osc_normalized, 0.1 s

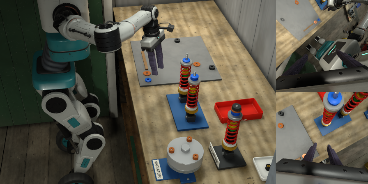R 409 -312 134, 14 -12 -98, -63 -77 0, 47. L 276 92 466, -28 -31 -91, -51 -76 41, 128. Base. Camera 76 -1685 1124, 14 77 -62, 98 -18 -1

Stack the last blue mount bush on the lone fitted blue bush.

[-0.032, 0.113, -0.083, -0.001, 0.000, -0.032, 0.27, 0.000, 0.000, 0.000, 0.000, 0.000, 0.000, -1.00, 0.000, 0.000, 0.000]
